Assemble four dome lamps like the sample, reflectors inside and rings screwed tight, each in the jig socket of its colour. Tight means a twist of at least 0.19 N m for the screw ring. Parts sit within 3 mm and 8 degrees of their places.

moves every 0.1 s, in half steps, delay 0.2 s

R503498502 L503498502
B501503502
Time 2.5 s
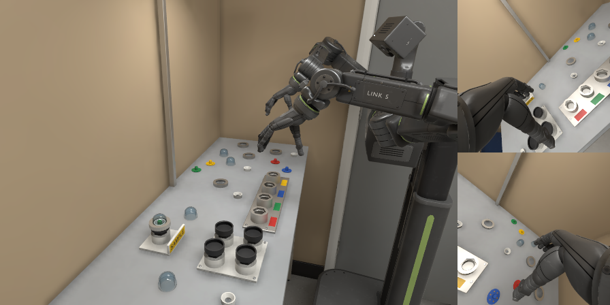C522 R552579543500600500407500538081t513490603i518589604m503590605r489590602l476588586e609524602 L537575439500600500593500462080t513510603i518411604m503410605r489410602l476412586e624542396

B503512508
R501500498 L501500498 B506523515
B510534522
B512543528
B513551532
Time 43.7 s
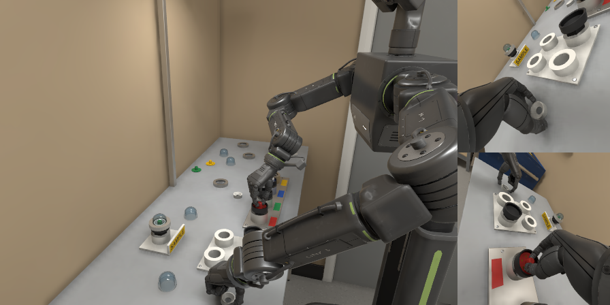C522 R527624455500600500413500450002t513530604i513550605m505538552r491535547l482535543e554572543 L504637379500600500570500429024t513487605i513437605m505463562r491466555l482467549e571545341

hold
Rt502510496i501491497r500501500 Lt500497500i500503500r500499500
Rt501503499i501497499e494492498 L502496501t500492500i500509500
Rt500499500i500501500r500499500 Lt500488500i500512500
Rt500499500i500501500r500499500 Lt500498500i500502500
R503498502t500498500i500502500 Lt501494498i501506498m500500499r500500499
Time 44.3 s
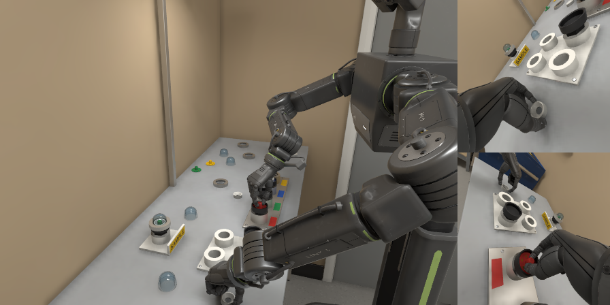C522 R527624455500600500413500450003t513529604i513551605m505538552r491536547l482535543e554572543 L504637379500600500570500429018t513482605i513440605m505463562r491466556l482467549e571545341

R503494502t500498500i500502500 L502494504t501488497i502512497m500500497r500500497l501500498
R501474506500502500500t500496500i500504500 L502480507t501485496i502514496
R496454512t500495500i500503500m500500502r500500501l500500501 L506464512m500500497
R479448539500504500500m500499505r500500503 L512450531t501485496i501514496m500500497r500500498l500500498
R458456571500506500500t500497500r500499503l500498504 L519442551r500500498
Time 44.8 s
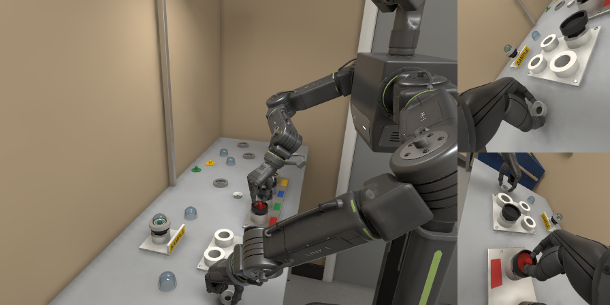C522 R527622455500600500413500450008t513526604i513555605m505538552r491535547l482535543e553571543 L504636379500600500570500429015t512480604i513442605m505463560r492466553l482467548e571545341

R437472605501508498500m500500505r500499506l500499503 L526440579t502485496i502514496m500500497r500500498l500500498
R423486627500510500500i500501500m500500505l501498505e534456585 L530442597
R418498638500512500500 L533448609m500500498r500500498l500499498
R415506639500512500500i499501500m500499503r500500502 L536454613500498500500m500500498r500500498
R415512639500512500500m500500502l500500501 L537462615
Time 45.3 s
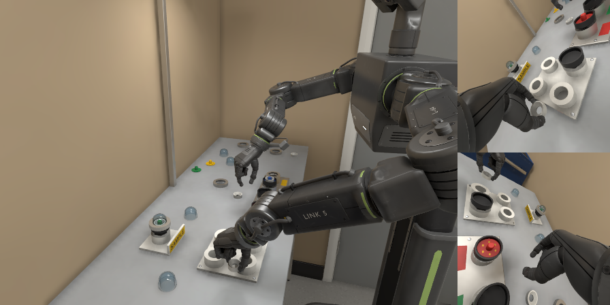C522 R515615474500600500411500455012t513522604i513557605m506537560r492534554l482533548e556563555 L508624393500600500570500429014t513480604i513442605m505463556r492466551l482467545e575541339

R415516639502510501500r500500501l500500501 L537466615m500499498r500499498l500499498
R416520640500512503500e527480535 L538472617
R416522640500512503500 L538474620e438520536
R416524640499512502500 L538480620e429524545
R416526637500512500500 L538486620e422526554
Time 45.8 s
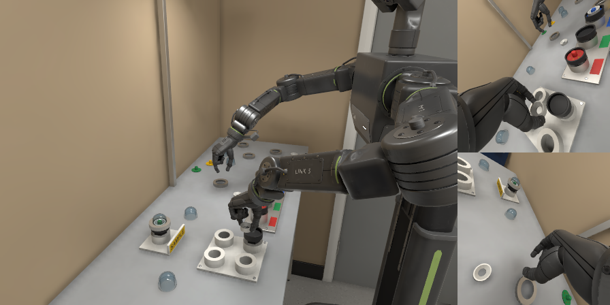C522 R496619504501600500407501463013t513522604i512558605m506537562r492534555l482533550e565557568 L516616418500600499571500429015t513480604i513442605m505462553r492465548l482465543e568541342

R422528629502510501500 L536494613r500499499e419524562
R426528620502510501500 L534500605
R437526605500510503500 L531506593
R446526590500508503500 L527512577
R459524569502506501500 L522516561
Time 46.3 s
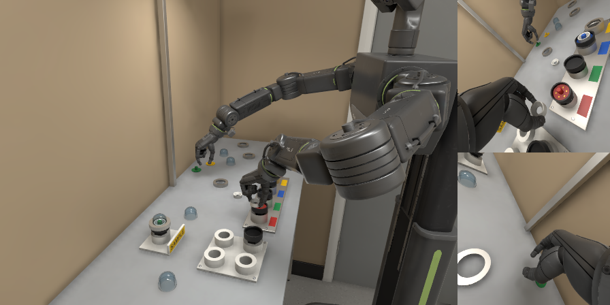C522 R478625533501600500405501470013t513522604i512558605m506537562r492534555l482533550e565556569 L523614443500600500571500430015t513480604i513442605m505462553r492465547l482465542e552546354

R469520552502504501500 L517518545
R481514533502504501500 L511516528
R489510519 L508510516
R495504506
L503502502
